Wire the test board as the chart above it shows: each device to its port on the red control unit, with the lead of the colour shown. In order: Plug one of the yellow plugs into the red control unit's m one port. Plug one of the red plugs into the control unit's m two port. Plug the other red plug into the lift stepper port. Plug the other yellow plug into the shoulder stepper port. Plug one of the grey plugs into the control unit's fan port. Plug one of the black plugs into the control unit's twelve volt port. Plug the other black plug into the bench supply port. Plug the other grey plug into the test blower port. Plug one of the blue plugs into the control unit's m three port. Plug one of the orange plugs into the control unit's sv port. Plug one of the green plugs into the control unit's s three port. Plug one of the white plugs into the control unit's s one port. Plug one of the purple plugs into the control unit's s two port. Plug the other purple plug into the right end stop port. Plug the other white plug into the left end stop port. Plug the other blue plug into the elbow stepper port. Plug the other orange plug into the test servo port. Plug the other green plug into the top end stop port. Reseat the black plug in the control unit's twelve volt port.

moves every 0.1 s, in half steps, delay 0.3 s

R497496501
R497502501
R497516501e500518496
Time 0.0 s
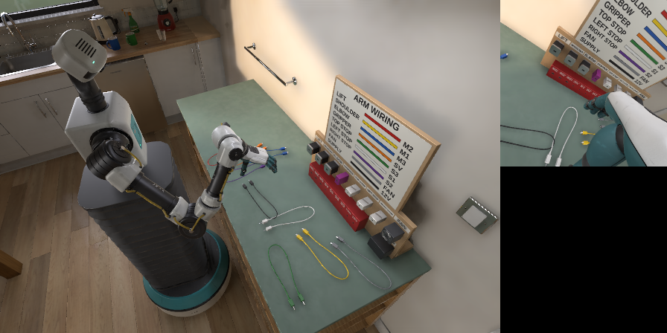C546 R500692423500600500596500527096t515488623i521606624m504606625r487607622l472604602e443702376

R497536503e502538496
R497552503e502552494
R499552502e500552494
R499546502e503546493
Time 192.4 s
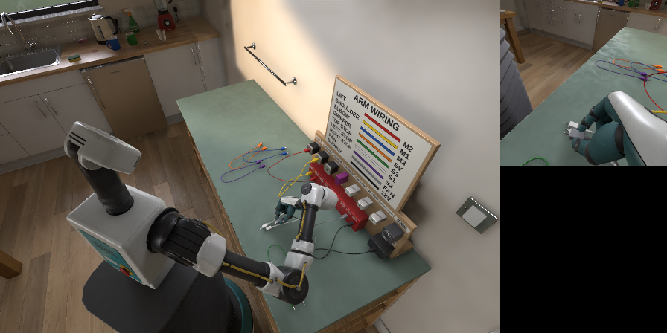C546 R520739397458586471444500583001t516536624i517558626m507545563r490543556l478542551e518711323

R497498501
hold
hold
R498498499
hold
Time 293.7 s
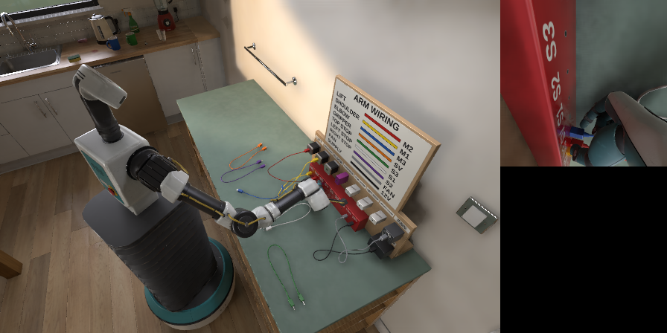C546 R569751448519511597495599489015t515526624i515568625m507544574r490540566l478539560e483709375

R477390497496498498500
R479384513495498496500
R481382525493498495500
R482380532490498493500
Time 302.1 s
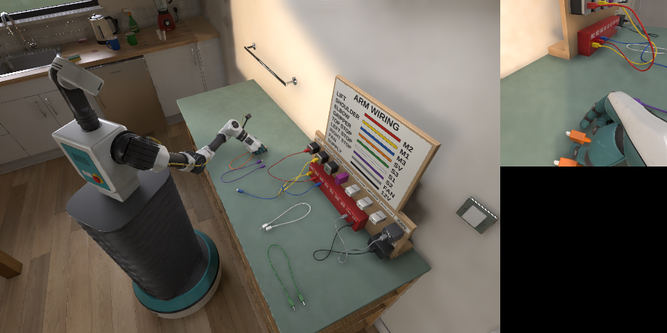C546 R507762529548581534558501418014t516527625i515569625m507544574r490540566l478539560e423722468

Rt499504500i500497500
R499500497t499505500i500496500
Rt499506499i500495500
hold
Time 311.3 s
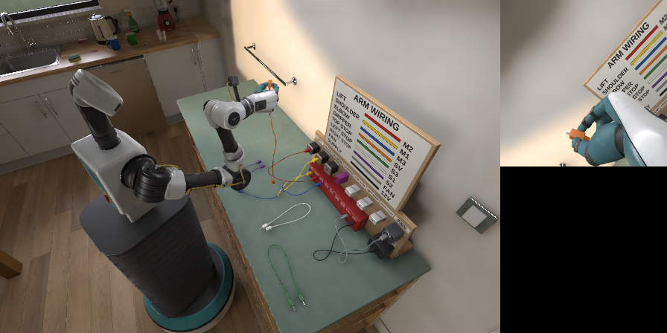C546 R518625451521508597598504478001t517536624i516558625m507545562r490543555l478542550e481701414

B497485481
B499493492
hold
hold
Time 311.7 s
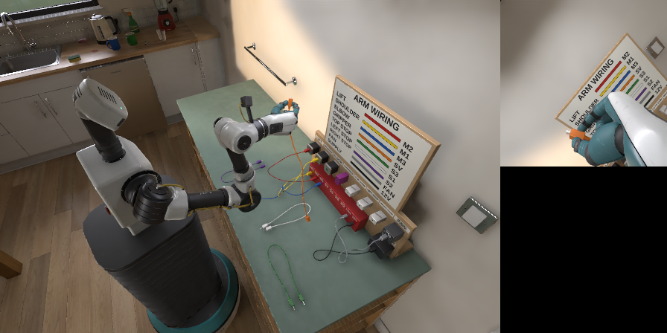C546 R529625424532508594595504468001t517536624i516558625m507545562r490543555l478542550e487701398

hold
hold
hold
hold
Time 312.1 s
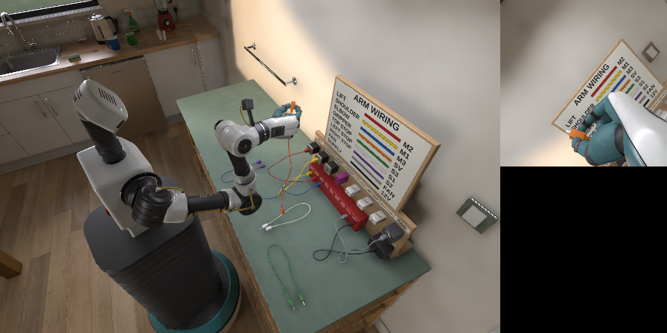C546 R529625425532508594594503467001t517536624i516558625m507545562r490543555l478542550e487701396

hold
hold
hold
hold
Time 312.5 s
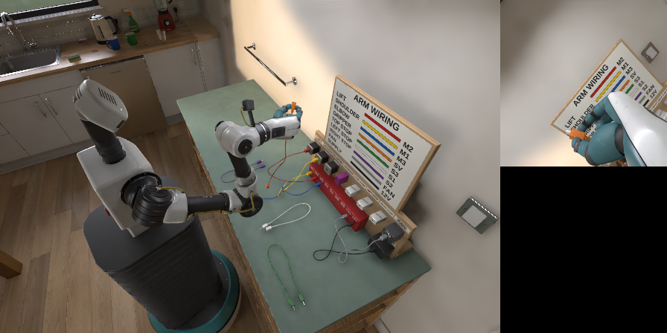C546 R530625424532508594594503467001t517536624i516558625m507545562r490543555l478542550e488701395

R496496498
hold
hold
R491496507499494502500
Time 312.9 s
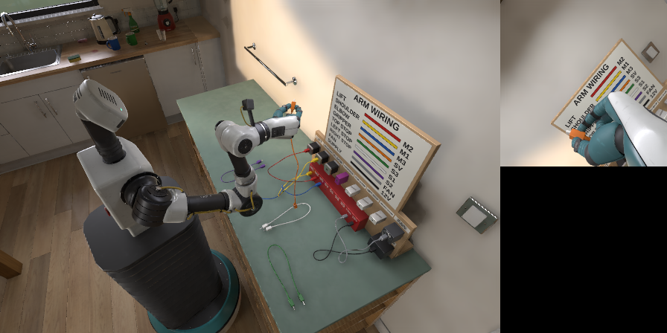C546 R530625424532508594594504467001t517536624i516558625m507545562r490543555l478542550e488701395

R483496515498488506500
R474496526494476508500
R464498535493464512500
R458500539492454514500t501515495i502486495
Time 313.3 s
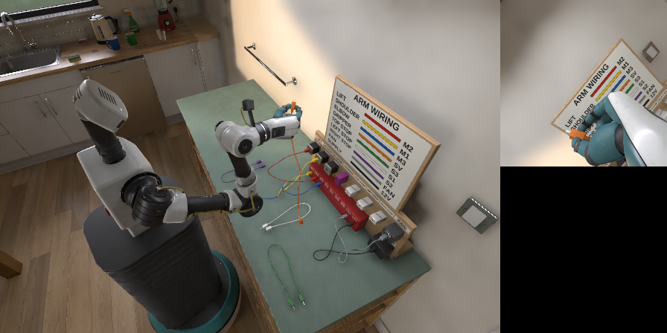C546 R529625425530509595595504470001t517536624i516558625m507545562r490543555l478542550e489700394

R451502540492448518500t502518493i503483493
R446504536491446520500t502521492i503480492
R443506532490444519500t503523490i504477490
R439506526490442519500t503526489i505474488
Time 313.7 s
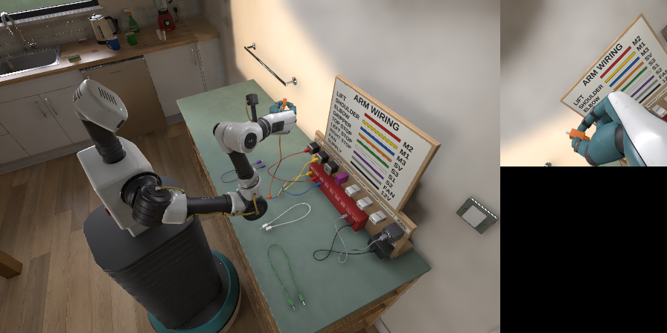C546 R521626432503515599599512495001t517536624i516558625m507545562r490543555l478542550e495697383

R437504521490442519500t503529487i506472486
R436500512489440521500t503528487
R438498504489442521500
R440494494491442522500
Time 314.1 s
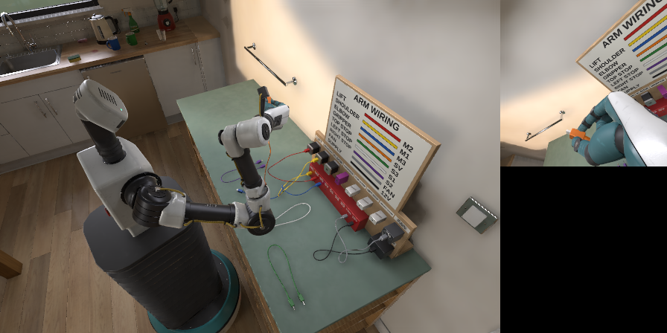C546 R509628438463519591591527531000t517536624i516558625m507545562r490543555l478542550e500691368

R440492488491442520500
R444490483491442520500
R454494481490448518500
R468508482493460512500
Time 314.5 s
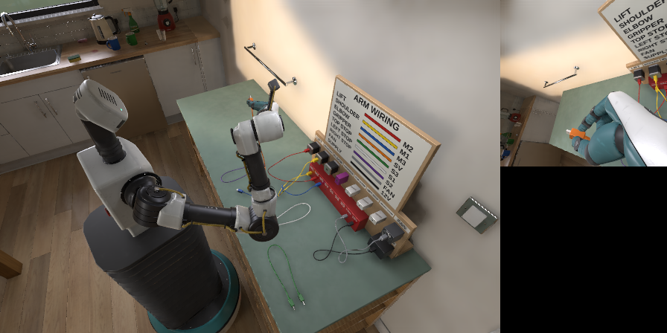C546 R495628438428516567566543561000t517537624i516558625m507545562r490543555l478542550e502686363

R484526487496474509500t502525489i505474488
R499546493498486506500t501522491i504477490
R507558499t500514495i502485494
R510564502t500511496i502486495
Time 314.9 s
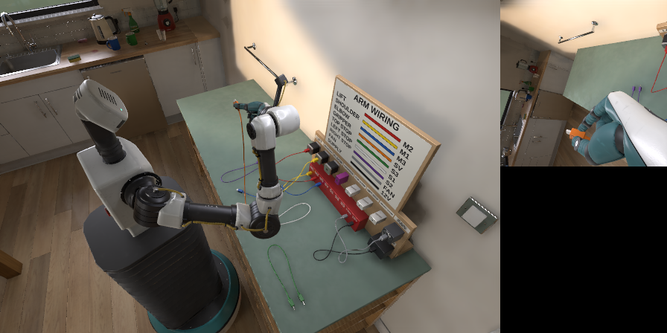C546 R487630433408509538537553577000t517537624i516558625m507545562r490543555l478542550e502685363

R510566502
R513566501t501512496
R514568502497504501500
R525574502495512507500
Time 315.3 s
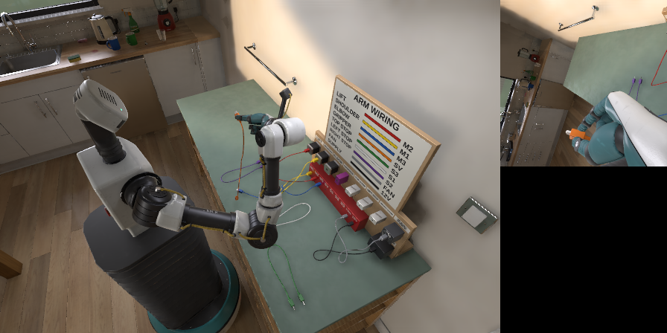C546 R489642433407508536534553577001t516536624i516559625m507545562r490543555l478542550e499693356

R539578501492522514500
R552586500486532522500
R561592500481538529500
R567596500480544531500
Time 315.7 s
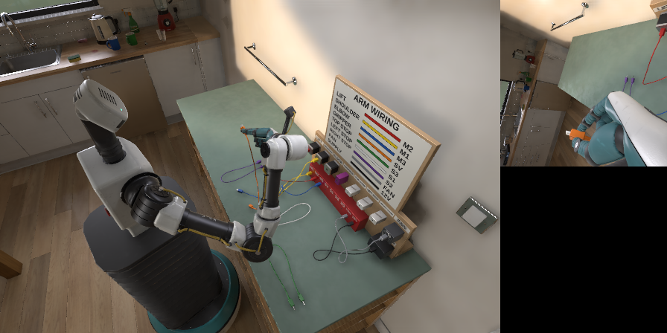C546 R494657433409505541536556574001t516536624i517558625m507545562r490543555l478542550e494700347

R568594503480546533500i502487495
R566592502480544533500t502516494i502484494
R566594502480544533500t503519493i503481492
R566592504480544531500t503522491i503478490
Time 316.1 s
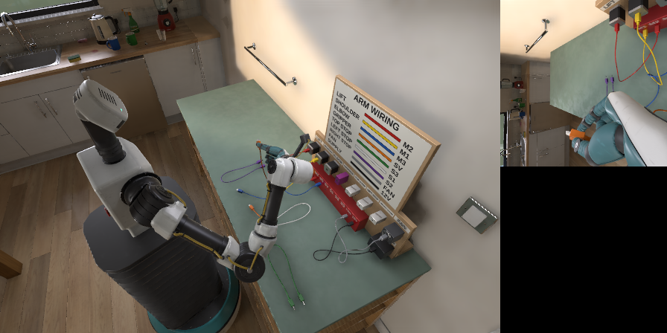C546 R508676433424494564541572556001t516536624i517558625m507545562r490543555l478542550e487705335

R564590503480546531500t503525490i504476489
R564590503480546533500t503527488i502473486
R566592504480546533500t504528487i501471485
R565590506480544533500t505528487i504472486
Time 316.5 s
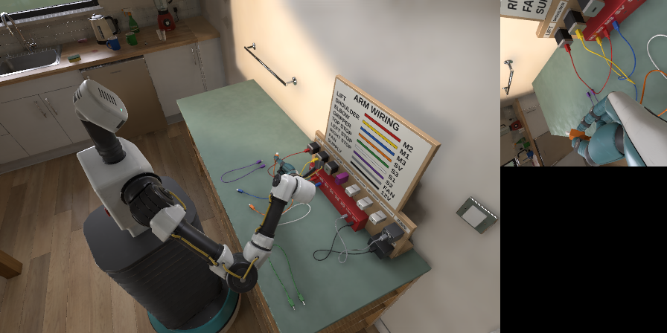C546 R523695434449489585536587533000t517536624i520558625m507545562r490543555l478542550e481712334

R564590508480544533500
R564586508480544533500
R564586508480544531500
R563586509481544529500
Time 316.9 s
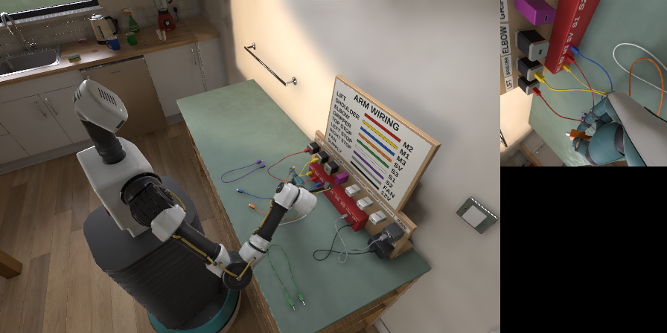C546 R539715435481493598520597511000t516537624i517558625m507545562r490543555l478542550e477720342

R560584512484540528500
R553580514487528521500
R544574514491518511500
R533562514495510507500
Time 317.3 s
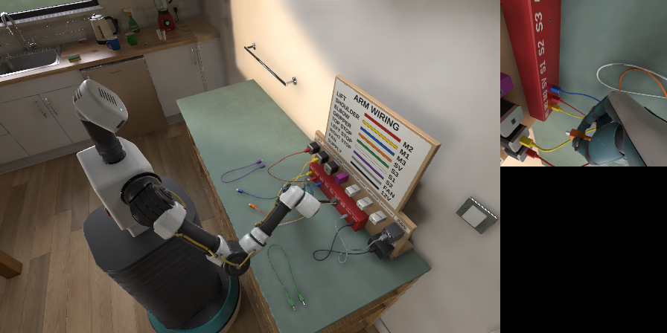C546 R554735436512505599499600495000t517537624i516558625m507545562r490543555l478542550e476724357

R523548512
R514526508
R507512505
R501502503t504525489i504475488
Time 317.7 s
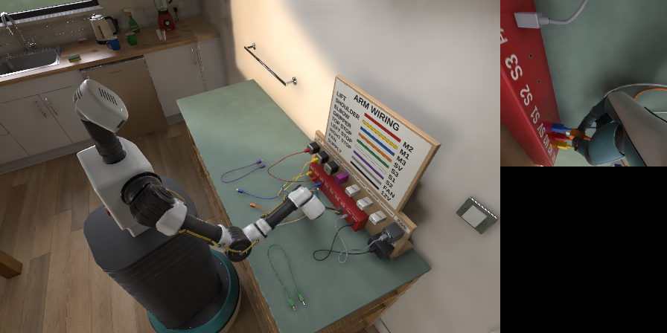C546 R564752439523511597489599491000t517537624i516558625m507545562r490543555l478542550e478723367

Rt503517494i502482493
Rt502512496i501487496
hold
Ri502487495
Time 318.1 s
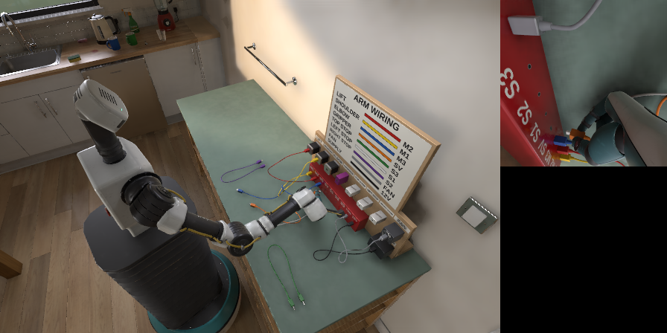C546 R565754439523511597489599491000t518536624i517558625m507545562r490543555l478542550e478722368

hold
R498496499
R501496498
hold
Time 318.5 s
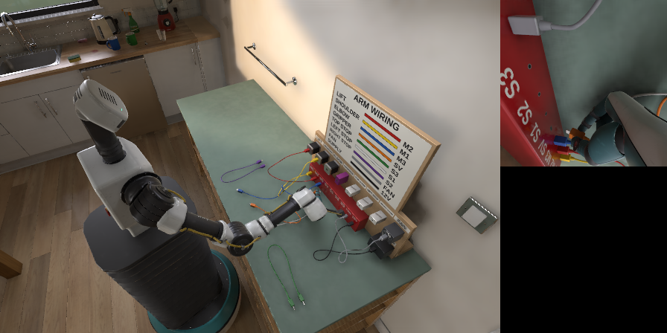C546 R565754439523511597489599491001t519536624i516558625m507545562r490543555l478542550e478722368

hold
hold
R501496503499496493500t499513496
R508498506499494487500
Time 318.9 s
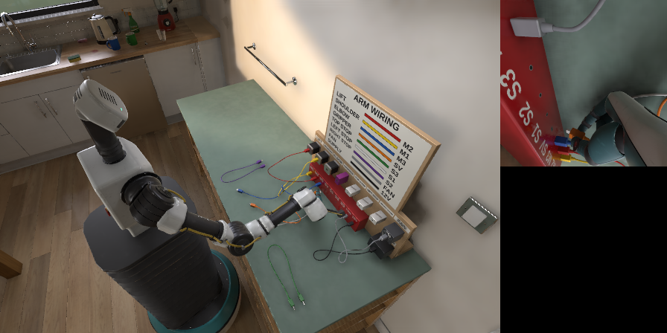C546 R565754439523511597489599491001t519536624i516558625m507545562r490543555l478542550e479722368

R516498509497490481500
R519500510496488479500
R519498510496492483500
R513498505498496490500
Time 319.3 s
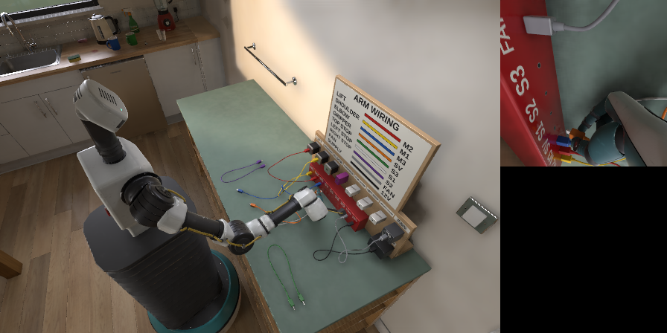C546 R567754440519511598497599490001t518536624i516558625m507545562r490543555l478542550e480720370

R509496504
R506496502
R505496504
hold
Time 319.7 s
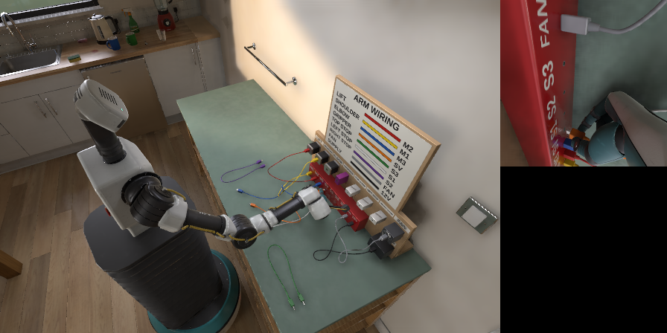C546 R571755441516511598506599488001t518536624i516558625m507545562r490543555l478542550e482717374

R499494502
R499494502t500514495i502485495
Rt500517493i503482493
Rt501520492i504479491
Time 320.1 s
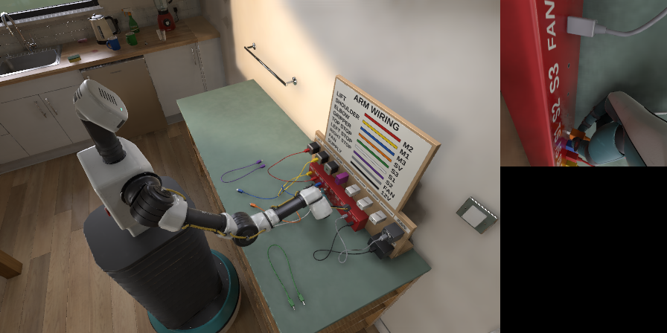C546 R572755442516511598506599488001t517536624i516559625m507545562r490543555l478542550e483716375

Rt502523490i505476489
R499494502t502526488i505472486
R502492505t503528487i506471485
R506492507
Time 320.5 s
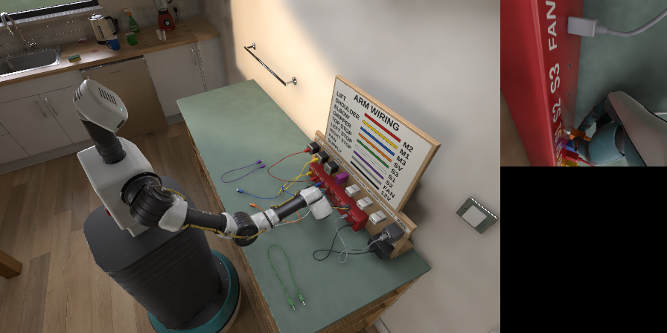C546 R572755442516511598506599488000t517537624i516559625m507545562r490543555l478542550e483716375

R508490508
R509490510
R511488511
R512488514
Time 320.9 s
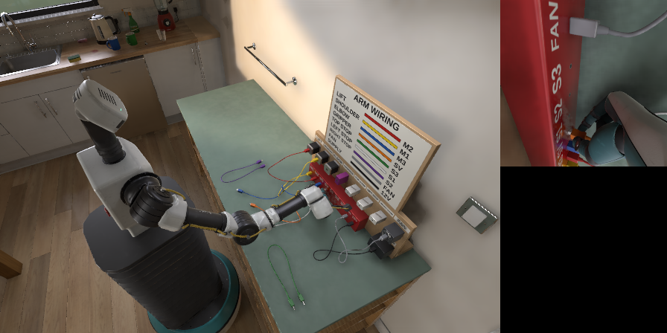C546 R572755442516512598505599487000t516537623i516559625m507545562r490543555l478542550e484715376

R512486514t504526488
hold
hold
hold
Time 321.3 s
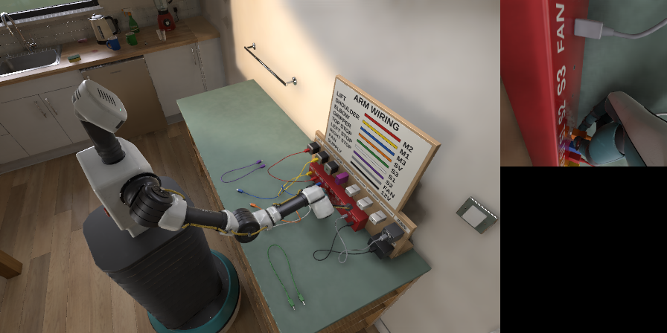C546 R574755442516512598505599487000t515538623i516559625m507545562r490543555l478542550e485713377

R501488507t503519492i504477490
R498488506t501507498i501492498
R496488505t500499500i499501500
R498488504t499496500i497502499
Rt499494500i499503499
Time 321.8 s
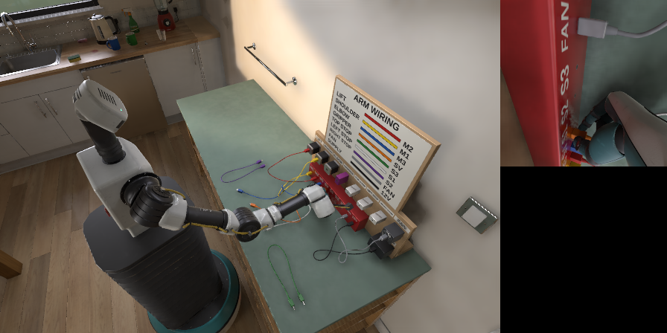C546 R573754443516512598505599487000t516538623i519560626m507545562r490543555l478542550e485714377

R495492502t499491501i499504499m500499505r500498504l500498504
Rt500493501m500499504l500499503
Rt500495501m500500506r500498507l501498506
Rm500500503l501499503
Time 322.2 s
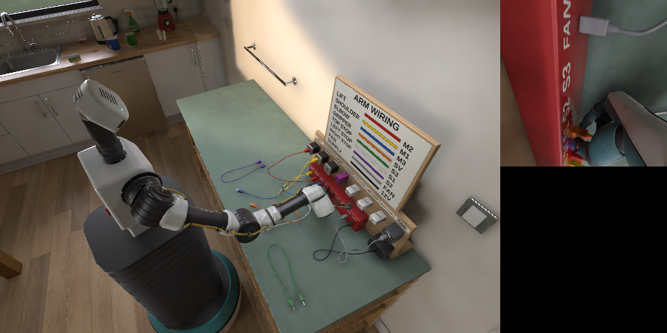C546 R574753443516511598506599488008t515533623i515566625m507545563r490543556l478541551e485714377

Ri500499500m500498505r500500502l501498503
Rt500499500i500498500m499498504r500500502l501499503
R496496498t500498500i501500500m499500505r500500502l500500502
R496496494m500500502l500500502
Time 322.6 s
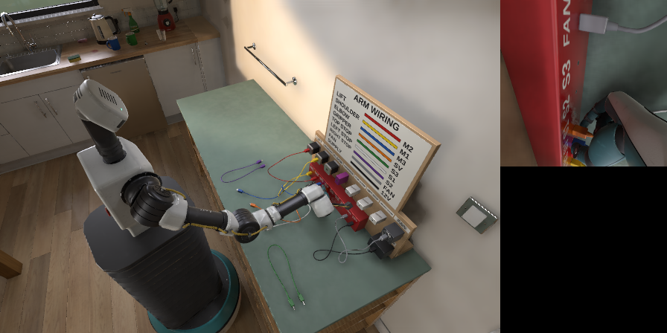C546 R573753443516511598506599488013t515528624i515568625m507544569r490541563l478539556e485714377

R495492487m500501502r500500502
R493484475l501500501
R488470467i499500500
R483450463i499499500
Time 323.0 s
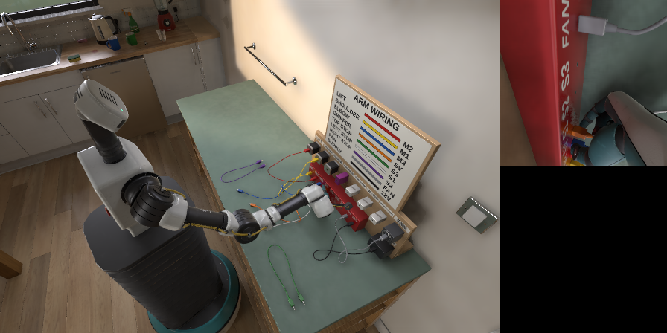C546 R573753442516511598506599488014t515526624i516568625m506543573r490541564l478539559e484715375

R480432465499498497500
R476422468497494492500i500499500
R474424469489488485500
R473438467482480475500
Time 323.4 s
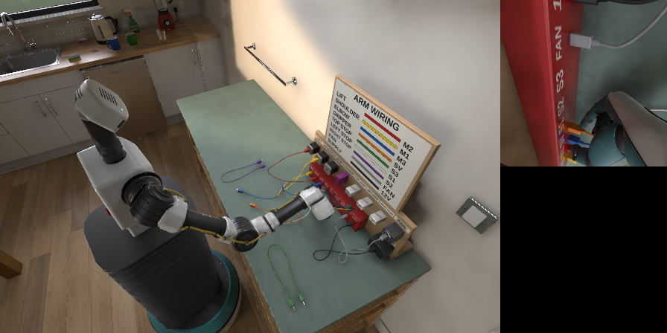C546 R571746436516511598506599487014t515526624i515569625m506543574r490541566l479539559e482718366

R474454463477474467500
R474466459471470462500
R472472458469468461500
R472476458469466461500
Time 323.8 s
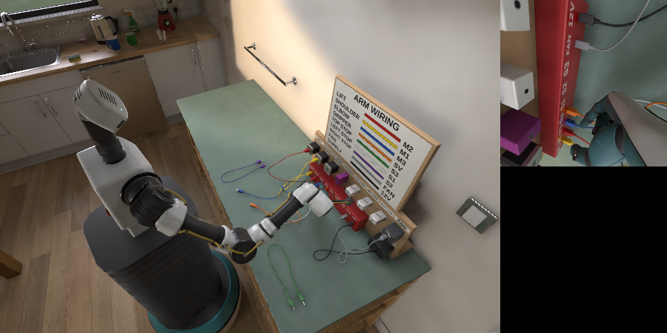C546 R566733429509519598520596479014t515526624i515568625m506543574r490541566l479539559e481719357

R472478458466464462500
R471480460465464464500
R471482460465464466500
R469486461465466466500
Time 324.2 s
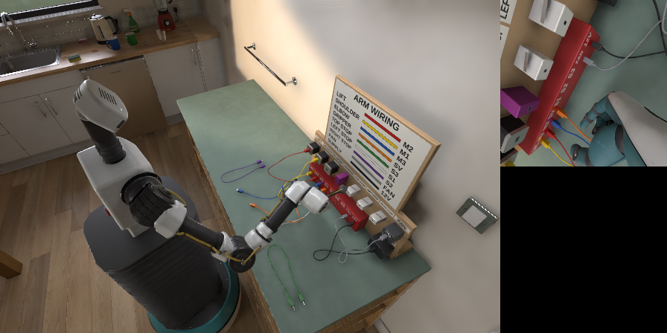C546 R560729420495541591551580467014t515526624i515568625m506543574r490541566l479539559e480719350

R469486461464466467500
R467488460463464469500
R469490461462464471500
R467492460460464470500
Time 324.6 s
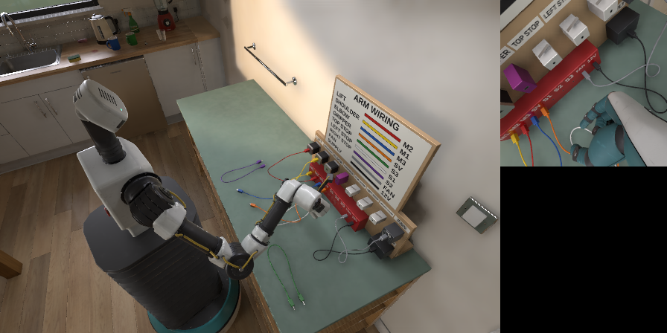C546 R553728410487568572578552466014t515526624i515568625m506543574r490541566l479539559e478720345

R467494460460464472500
R465496459459464474500
R465500459458466476500
R465504459455466477500
